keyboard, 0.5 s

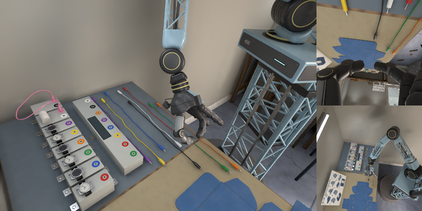R 177 475 439, 37 79 -49, 73 7 68, 22, tips 0 -24 158, 30 125 157, 0 21 160, -30 125 157. Base. Camera 612, 6 61 79, 100 -9 0

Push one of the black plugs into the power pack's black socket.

> d27 f88 s11 i9 e2 l7
